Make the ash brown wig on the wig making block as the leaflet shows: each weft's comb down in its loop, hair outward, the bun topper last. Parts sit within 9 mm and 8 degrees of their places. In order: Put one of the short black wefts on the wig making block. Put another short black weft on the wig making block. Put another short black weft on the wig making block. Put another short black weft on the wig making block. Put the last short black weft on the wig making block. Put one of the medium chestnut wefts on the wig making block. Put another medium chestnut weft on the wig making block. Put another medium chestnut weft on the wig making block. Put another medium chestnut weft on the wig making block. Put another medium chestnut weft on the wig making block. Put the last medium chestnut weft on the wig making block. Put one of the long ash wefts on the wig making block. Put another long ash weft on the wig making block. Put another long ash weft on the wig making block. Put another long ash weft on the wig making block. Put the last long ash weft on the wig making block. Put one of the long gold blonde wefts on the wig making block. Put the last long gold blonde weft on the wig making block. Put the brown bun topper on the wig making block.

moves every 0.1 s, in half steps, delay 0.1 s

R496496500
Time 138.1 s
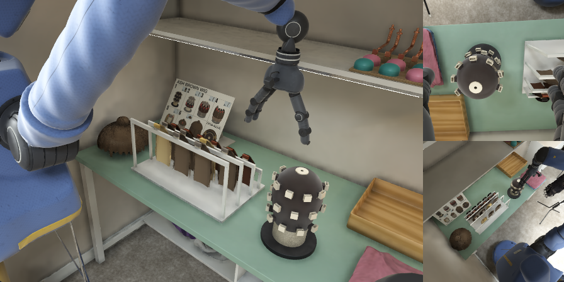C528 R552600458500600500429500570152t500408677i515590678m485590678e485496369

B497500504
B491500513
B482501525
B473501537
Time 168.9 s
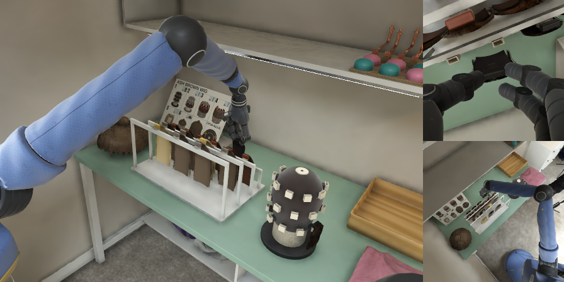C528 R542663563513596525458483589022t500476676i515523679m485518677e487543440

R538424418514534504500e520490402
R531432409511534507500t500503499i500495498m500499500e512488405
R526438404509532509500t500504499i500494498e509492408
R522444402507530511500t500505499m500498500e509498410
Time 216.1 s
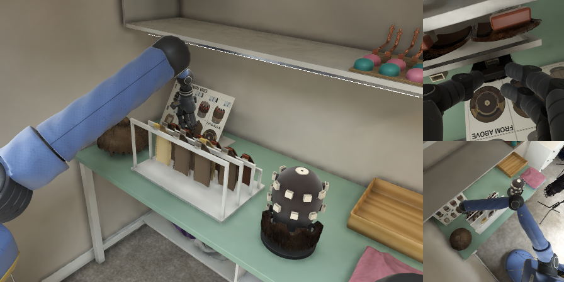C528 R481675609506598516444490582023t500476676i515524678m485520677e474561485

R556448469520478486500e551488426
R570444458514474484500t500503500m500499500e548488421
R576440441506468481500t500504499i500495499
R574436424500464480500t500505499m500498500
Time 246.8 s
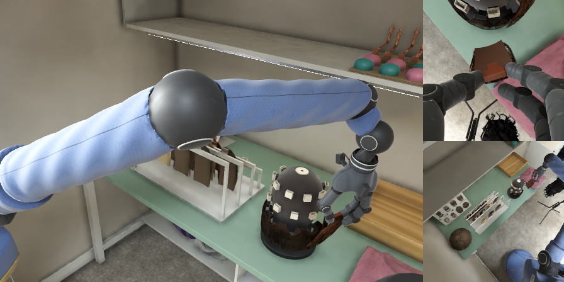C528 R596653425497599516599501511021t500477677i515524679m485517677e495556363

R486524547512512503500
R480510552512506503500e516532498
R478504552510502503500
R479500542510500503500
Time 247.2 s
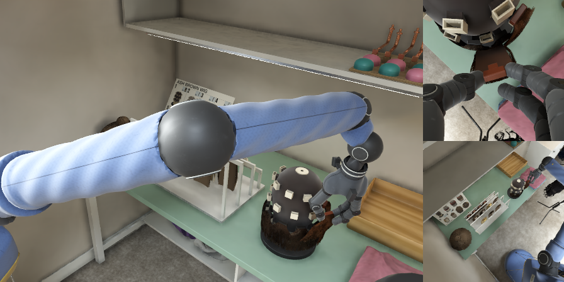C528 R592657436496597524600503505021t500477677i515524679m485517677e497562360

R484500530508500503500
R492498517
R495498505
R496496500502500500500
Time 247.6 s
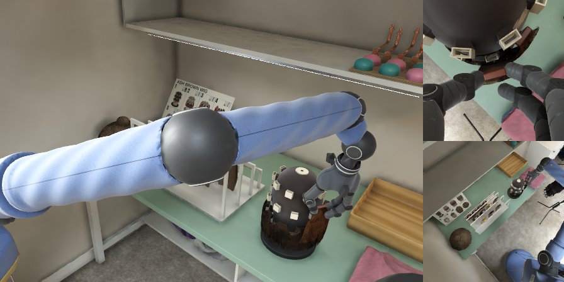C528 R591657440494596527600504505021t500477677i515524679m485517677e498564360

hold
R496496500
R493500509
R490504519
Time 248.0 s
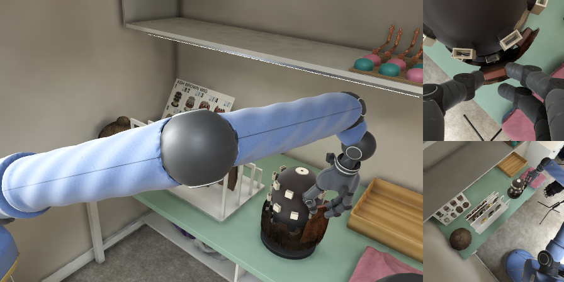C528 R590657441494596527600505505021t500477677i515524679m485517677e498564359

R489504521502498498500
R492504517
R495506507
R496510501
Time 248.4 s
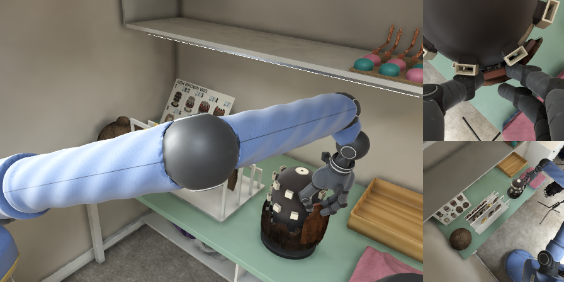C528 R589659445495596528600504506020t500478677i515524678m485517677e499566359

R496512500
R498510500
R498510500
R496510501
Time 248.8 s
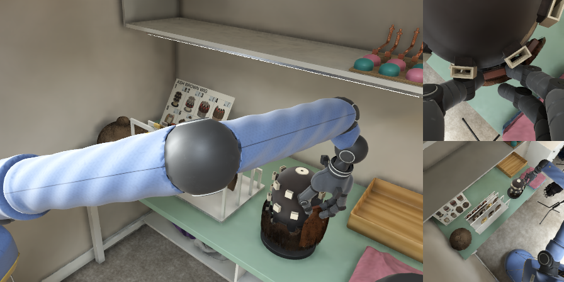C528 R589662445495596528600504506020t500478677i515524678m485517677e499568358

R496510501
R496508500
hold
R498498500
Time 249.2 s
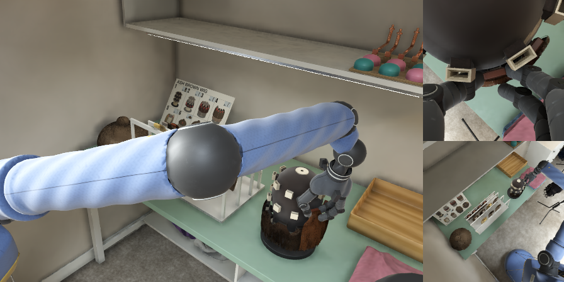C528 R589664445495596528600504506020t500478677i515524678m485517677e500569358

hold
hold
Rt500503499i500495498
Rt500501500i500498500
Rt500499500i500501500m500501500
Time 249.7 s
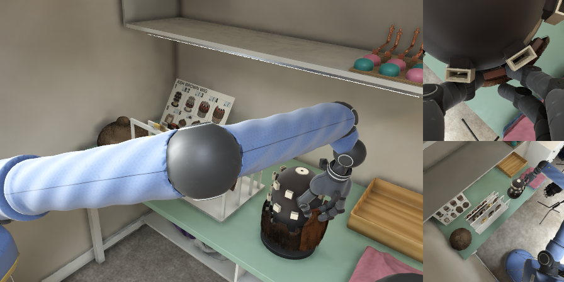C528 R589664445495596528600504506021t500478677i515524678m485517677e500569358

Rt500498500i500502500m500503500
Rt500496500i500503500m500504500
Rt500496500i500504500m500505500
Rt500495500m500507501
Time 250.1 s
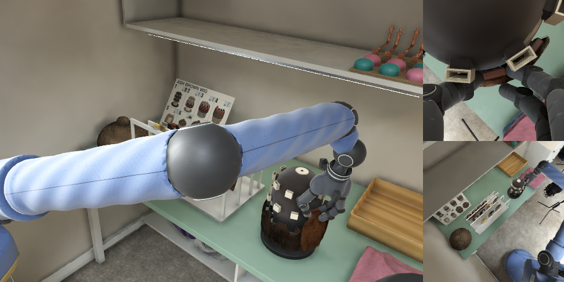C528 R589664445495596528600504506026t500475677i515526679m485520677e500569358

Ri500501499m500507501
hold
hold
hold
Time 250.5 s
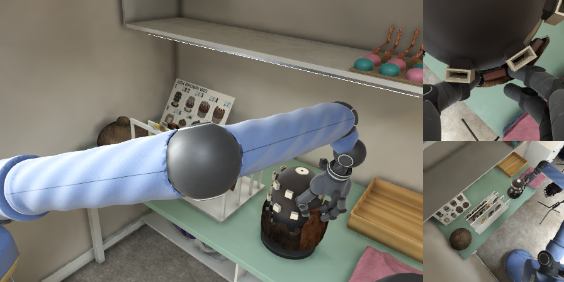C528 R589664445495596528600504506035t500470677i515528678m485527678e500569358

R499490496
R499482492
R499476488
R500474486
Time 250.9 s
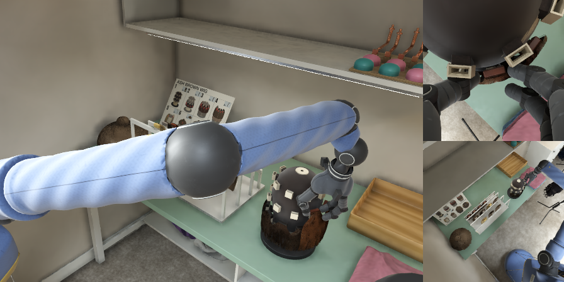C528 R589662444495596528600504506035t500470677i515528678m485527678e499568358

R502472482
R504472480
R504472480
R502476482
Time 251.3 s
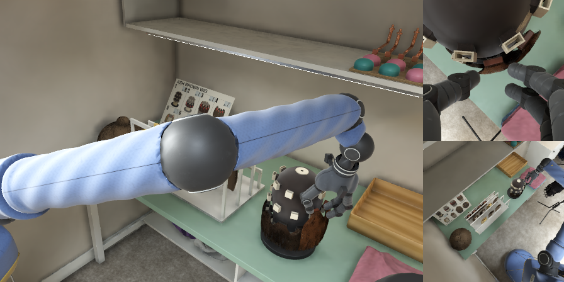C528 R590656440495596528600504506035t500470677i515528678m485527678e498565358

R499484490
hold
R498498500
hold
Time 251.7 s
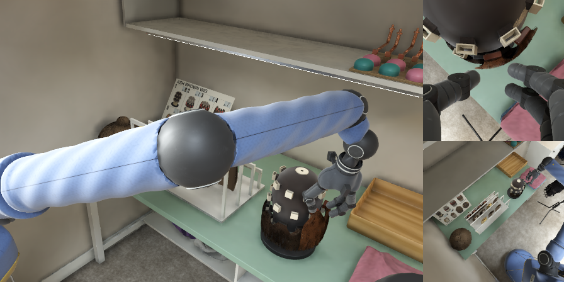C528 R591655439495596528600504506035t500470677i515528678m485527678e497564358

hold
hold
R496478498499494496500t500496499i500505500m500505500
R492456499497486492500
R483440508497476488500i500504500e485454524
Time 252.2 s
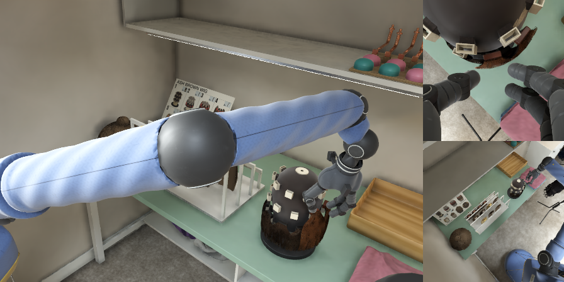C528 R591652439496596527600502509038t500469677i515530678m485529678e496561358

R475432523496468485500t500498500
R464432546494462483500
R453440569494458483500
R443450588494452483500
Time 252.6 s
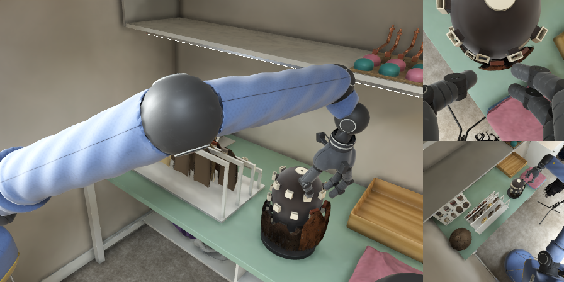C528 R585639446500597523594492534044t500466676i515533678m485532678e489547364

R435462603494450485500
R432478611494450485500e490460565
R432492612494450487500
R430502612494450487500
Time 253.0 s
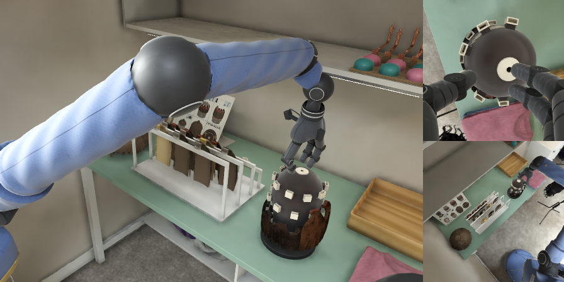C528 R571633469504598518573485567044t500466676i515533678m485532678e485537377

R430510610495452489500
R428516608495452489500
R430518608495452489500e499486576
R428518610497452492500e496486582
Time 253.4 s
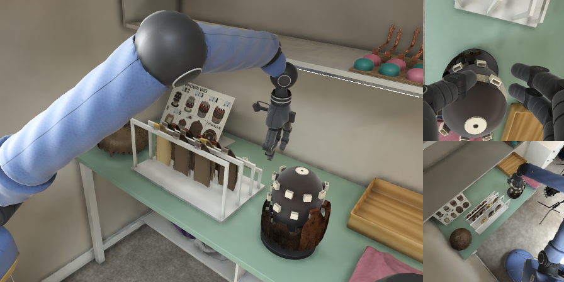C528 R556636494507599514542484589044t500466676i515533678m485532678e484532393

R428518608497454492500
R430522606499454490500
R430522606499454490500
R430524606501454492500
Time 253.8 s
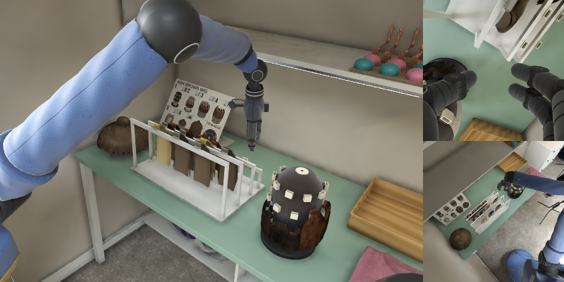C528 R541642518510599513507486599044t500466676i515533678m485532678e481529411

R430528606501454492500e514526568
R433528601503456492500
R438530597505458493500
R441528589505462493500e511526558
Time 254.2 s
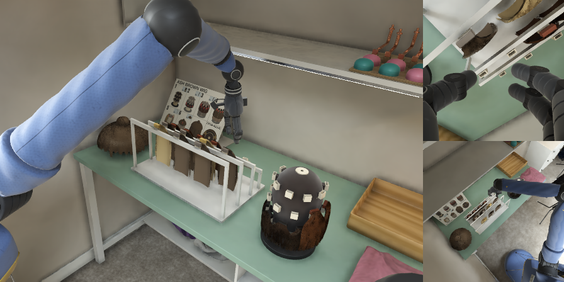C528 R527649541511598516473488595044t500466676i515533678m485532678e481531427

R446524576505468493500e521536545
R458522561507474495500
R468518550504478497500
R475512537504484497500
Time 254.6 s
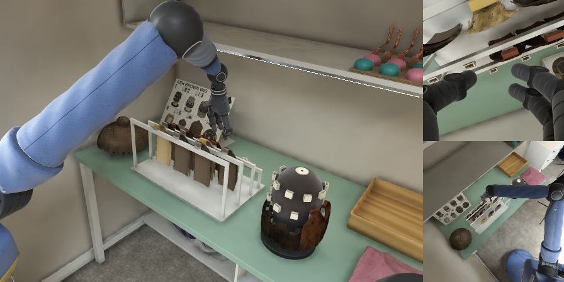C528 R516655557511597520451488586044t500466676i515533678m485532678e482536436

R481508526502488496500
R489502511502494498500
hold
hold
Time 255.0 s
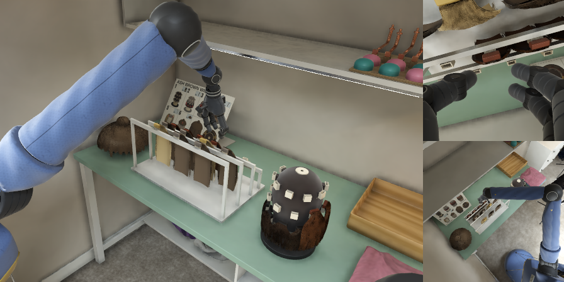C528 R513657563512597522445488582044t500466676i515533678m485532678e482536439

hold
R498512498t500503500i500496500m500497500
R498526498t500502500i500498500m500499500
R498534498t500502500i500497500m500498500
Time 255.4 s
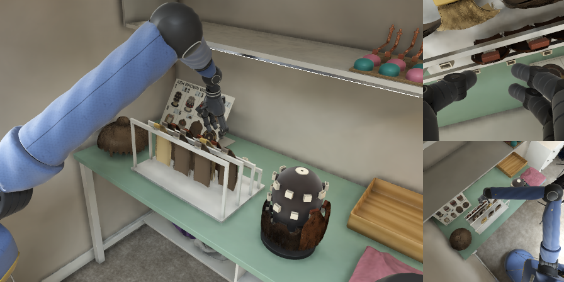C528 R513659563512597522445488582041t500467676i515531678m485531678e483537439

R498534498t500502500
R499530496t500505499i500497499m500497499
R498524498t500501500i500499500m500500501
R496518498t500503500i500497500m500497500
